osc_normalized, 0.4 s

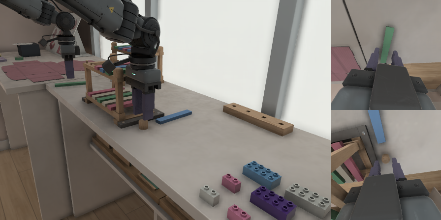R 220 -170 47, 0 0 -100, 0 -100 0, 36. L 203 354 47, 0 0 -100, -25 -97 0, 38. Base. Camera -133 -715 308, 58 73 -36, 79 -61 2

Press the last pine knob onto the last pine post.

[-0.007, 0.004, -0.151, 0.000, 0.000, 0.000, 0.23, 0.000, 0.000, 0.000, 0.000, 0.000, 0.000, 0.19, 0.000, 0.000, 0.000]
